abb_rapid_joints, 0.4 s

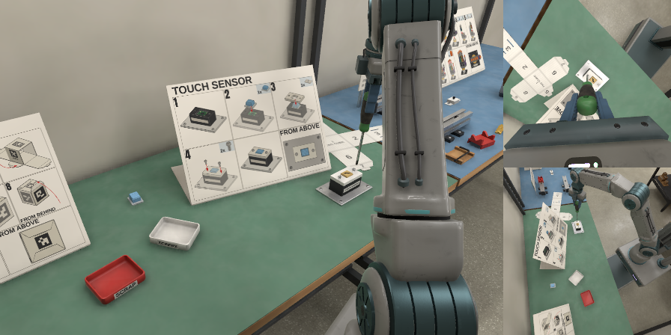R joints 52 35 -16 72 11 74 79, 348 -518 241, 2 0 -100, -55 84 -1, 31. Torso joints 460. Base. Camera 29 373 636, 50 -67 -54, -79 -61 2
MoveAbsJ [51.7,34.7,-16.0,72.1,10.7,74.2,79.0], vmax, fine, tool0;
g_MoveTo 31.3;
Set_torso [460.4];
Set_base [0.0,0.0,0.0];

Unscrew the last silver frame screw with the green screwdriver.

MoveAbsJ [51.3,34.9,-16.9,71.9,11.3,74.4,82.8], vmax, fine, tool0;
g_MoveTo 25.9;
Set_base [0.0,-0.1,0.0];
